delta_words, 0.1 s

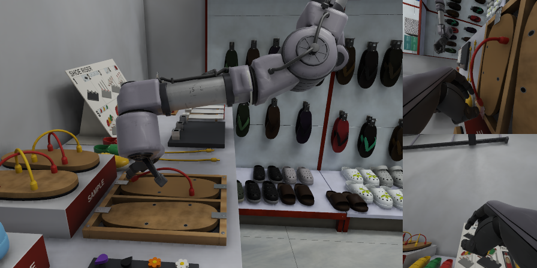R -2 198 1033, -77 35 -53, -52 -82 22, 11, tips 15 28 124, 22 65 126, 5 44 74, -11 40 66, -27 38 59. L -159 320 631, -56 74 37, -47 9 -88, 27, tips 15 -25 124, 22 -68 125, 5 -68 126, -11 -40 66, -27 -37 60. Base. Camera 390, 0 34 94, 100 0 0

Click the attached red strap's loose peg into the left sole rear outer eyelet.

R near 1 close 1t500500500i500500500m500500500r500500500l500500500 L right 1 up 32 near 5 tipaway 0 open 1t500501500i500500500m500501500r500501500l500500500 B500500500
